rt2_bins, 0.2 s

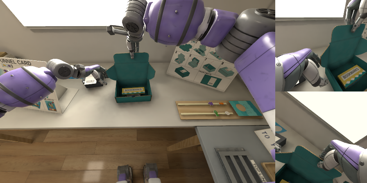R 595 -6 1050, 0 0 -100, 100 0 0, 0, tips 15 40 124, 21 52 125, 4 53 125, -13 52 122. L 548 156 930, -7 -52 -85, -99 13 0, 46, tips 15 -16 124, 20 -79 126, 4 -77 125, -12 -78 122. Base. Camera 149 -5 1329, 59 -4 -80, -7 -100 0

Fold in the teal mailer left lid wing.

0 128 128 128 128 128 128 255 128 128 128 128 128 128 128 128 128 128 128 128 117 111 128 128 128 128 134 128 128 128 128 128 128 128 128 128 128 128 128 128 128 128
